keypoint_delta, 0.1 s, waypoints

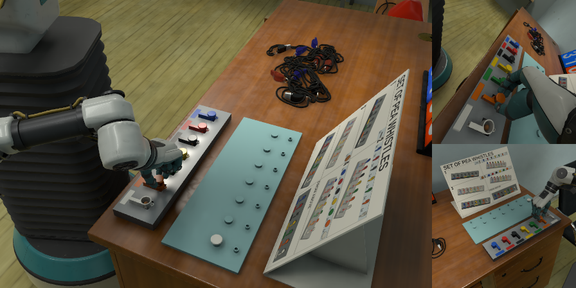R -125 647 621, 2 100 5, 42 -5 91, 18, tips 16 29 125, 24 62 125, 6 62 125, -10 41 61, -21 40 55. Camera 701, 0 66 75, 100 0 0

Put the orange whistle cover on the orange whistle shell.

R498503498506499514493500487t499505499i500497499m500498499r500499501l500500500
